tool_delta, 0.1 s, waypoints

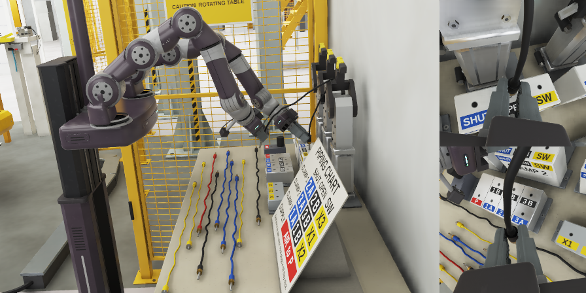R 104 487 1560, 41 72 56, 51 33 -79, 14. L 276 541 1665, 68 64 -37, -47 -1 -88, 13. Base. Camera 702, -3 31 95, 100 8 0

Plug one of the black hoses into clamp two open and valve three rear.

R500500500500500500486 L483500513500500500487 B500500500
